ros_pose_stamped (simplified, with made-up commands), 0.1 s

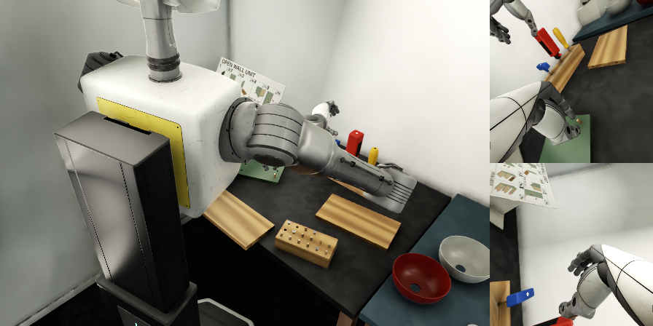R 704 -186 996, 66 -38 -64, 74 49 47, 63, tips 12 11 134, 25 91 135, 6 91 135, -11 91 131. L 562 -15 822, 0 0 -100, -64 77 0, 5, tips 16 -35 134, 17 -66 135, 7 -47 80, -11 -43 71. Base. Camera -492 -500 1736, 69 39 -61, 50 -87 0
right_pose: {position: {x: 0.7044, y: -0.1855, z: 0.9957}, orientation: {x: 0.504, y: 0.753, z: 0.027, w: 0.421}}
right_gripper: {position: 0.0633}
right_thumb: {thumb_x: 0.0122, thumb_y: 0.0113, thumb_z: 0.1338}
right_index: {index_x: 0.0250, index_y: 0.0907, index_z: 0.1355}
right_middle: {middle_x: 0.0064, middle_y: 0.0908, middle_z: 0.1353}
right_ring: {ring_x: -0.0114, ring_y: 0.0913, ring_z: 0.1314}
left_pose: {position: {x: 0.5616, y: -0.0152, z: 0.8223}, orientation: {x: 0.337, y: -0.941, z: -0.001, w: 0.002}}
left_gripper: {position: 0.0049}
left_thumb: {thumb_x: 0.0161, thumb_y: -0.0353, thumb_z: 0.1341}
left_index: {index_x: 0.0170, index_y: -0.0663, index_z: 0.1352}
left_middle: {middle_x: 0.0071, middle_y: -0.0465, middle_z: 0.0797}
left_ring: {ring_x: -0.0106, ring_y: -0.0434, ring_z: 0.0710}
base: {forward: 0.0000, left: 0.0000, turn_left: 0.000}

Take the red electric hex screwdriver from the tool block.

right_pose: {position: {x: 0.7020, y: -0.2007, z: 0.9816}, orientation: {x: 0.463, y: 0.754, z: -0.018, w: 0.465}}
right_gripper: {position: 0.0632}
right_thumb: {thumb_x: 0.0126, thumb_y: 0.0108, thumb_z: 0.1338}
right_index: {index_x: 0.0256, index_y: 0.0906, index_z: 0.1355}
right_middle: {middle_x: 0.0065, middle_y: 0.0910, middle_z: 0.1353}
right_ring: {ring_x: -0.0115, ring_y: 0.0911, ring_z: 0.1313}
left_pose: {position: {x: 0.5615, y: -0.0152, z: 0.8217}, orientation: {x: 0.337, y: -0.941, z: 0.000, w: 0.002}}
left_gripper: {position: 0.0051}
left_thumb: {thumb_x: 0.0162, thumb_y: -0.0354, thumb_z: 0.1341}
left_index: {index_x: 0.0167, index_y: -0.0663, index_z: 0.1350}
left_middle: {middle_x: 0.0063, middle_y: -0.0467, middle_z: 0.0790}
left_ring: {ring_x: -0.0106, ring_y: -0.0437, ring_z: 0.0707}
